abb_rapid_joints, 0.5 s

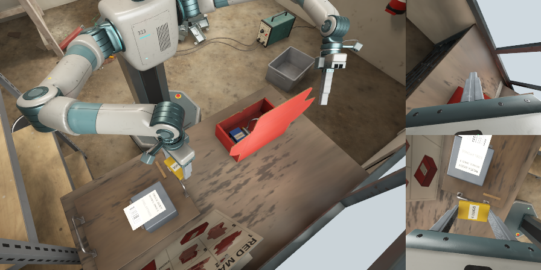R joints 109 39 -98 84 -76 96 -49, 669 -278 138, 0 -1 -100, -100 -5 0, 84. L joints 112 47 -111 76 120 -46 69, 824 290 171, 53 -47 -71, 53 -47 71, 0. Torso joints 527. Base. Camera 940 -400 811, -39 33 -86, 64 77 0
T_ROB_R: MoveAbsJ [109.5,39.5,-97.8,83.9,-76.0,96.4,-49.0], vmax, fine, tool0;
T_ROB_R: g_MoveTo 83.9;
T_ROB_L: MoveAbsJ [112.2,46.9,-110.6,76.1,120.0,-46.3,69.0], vmax, fine, tool0;
T_ROB_L: g_MoveTo 0.0;
Set_torso [526.5];
Set_base [0.0,0.0,0.0];

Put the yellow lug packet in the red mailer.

T_ROB_R: MoveAbsJ [109.1,23.9,-96.2,84.4,-72.8,93.3,-27.3], vmax, fine, tool0;
T_ROB_R: g_MoveTo 79.3;
T_ROB_L: MoveAbsJ [112.1,47.0,-110.7,76.2,119.9,-46.2,69.0], vmax, fine, tool0;
T_ROB_L: g_MoveTo 0.2;
Set_torso [527.6];
Set_base [0.1,0.1,0.0];
